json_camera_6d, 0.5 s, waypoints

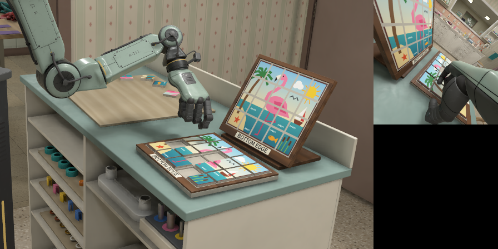R 19 4 1598, -6 94 35, 55 32 -77, 30, tips 22 22 129, 22 90 131, 8 54 84, -14 50 75. Base. Camera 611, 7 -94 -35
{"arm": {"position": [0.019, 0.004, 1.598], "rotation": [0.831, -0.149, 0.536, 0.554, 0.319, -0.769], "gripper": 0.030, "thumb": [0.022, 0.022, 0.129], "index": [0.022, 0.090, 0.131], "middle": [0.008, 0.054, 0.084], "ring": [-0.014, 0.050, 0.075]}, "base": [0.000, 0.000, 0.000]}

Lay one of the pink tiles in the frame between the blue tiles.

{"arm": {"position": [-0.010, -0.067, 1.767], "rotation": [0.653, -0.228, 0.723, 0.755, 0.273, -0.596], "gripper": 0.030, "thumb": [0.022, 0.022, 0.129], "index": [0.022, 0.089, 0.131], "middle": [0.008, 0.052, 0.089], "ring": [-0.014, 0.048, 0.080]}, "base": [0.000, 0.000, 0.000]}
